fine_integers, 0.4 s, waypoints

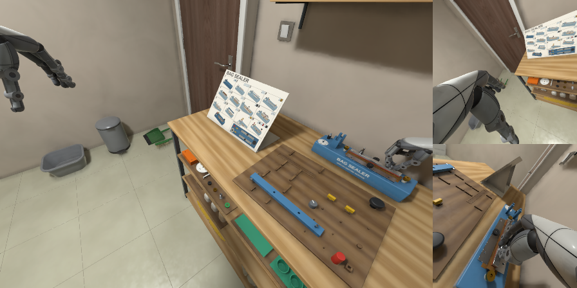R 603 -628 102, 0 1 -100, 80 60 1, 1, tips 17 43 134, 26 63 135, 6 58 135, -11 46 63. L 473 398 414, 0 0 -100, -100 0 0, 104, tips 9 10 133, 25 -112 135, 6 -113 135, -11 -113 131. Base. Camera 139 4 567, 76 5 -65, 6 -100 0
60269,-62787,10182,-14067,-28005,-202,144,1726,4278,13418,2585,6312,13491,636,5773,13476,-1088,4577,6282,47278,39820,41403,22209,-22205,-32,10370,876,1000,13306,2487,-11244,13485,649,-11259,13531,-1133,-11326,13128,0,0,0

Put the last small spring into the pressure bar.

60265,-62788,10191,-14067,-28004,-202,372,1725,4214,13497,2590,6380,13462,650,5826,13502,-1090,4574,6290,47273,39815,41403,22208,-22206,-15,10370,876,1001,13306,2488,-11244,13485,650,-11259,13531,-1132,-11326,13128,3,2,1
